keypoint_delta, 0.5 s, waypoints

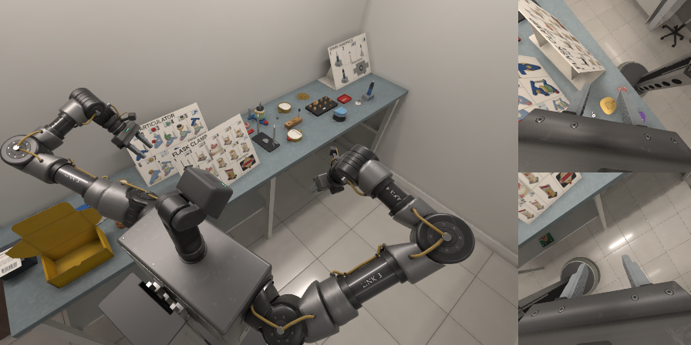R 223 748 574, -14 91 39, 94 0 33, 62. L -463 761 772, 57 82 -11, -19 0 -98, 50. Base. Camera 1102, 0 76 65, 100 0 0

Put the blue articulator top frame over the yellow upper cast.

R500500501 L370594468492520542444520543 B500500500
